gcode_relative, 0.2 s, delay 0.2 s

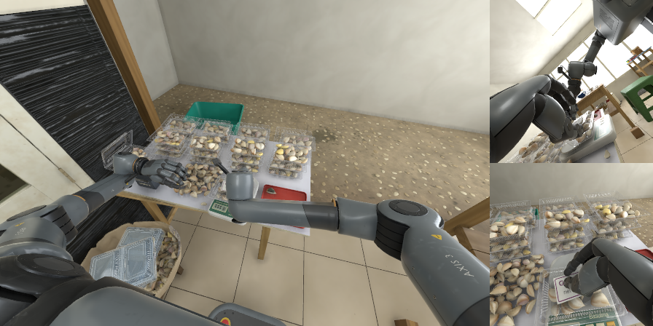R 533 195 108, 13 57 -81, 89 -43 -16, 0, tips 16 38 123, 24 55 125, 6 44 75, -13 40 67. L 450 366 137, 3 -79 -62, -1 62 -79, 40, tips 17 -19 123, 26 -75 124, 6 -75 125, -15 -75 121. Base. Head 16 46. Camera 128 23 660, 67 19 -72, 28 -96 0

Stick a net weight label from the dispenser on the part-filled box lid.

T1 G91 G1 X0.0 Y0.6 Z-7.5 A0.0 B0.0 C0.0 S0.4
T2 G91 G1 X0.0 Y0.0 Z0.0 A0.0 B0.0 C0.0 S41.4
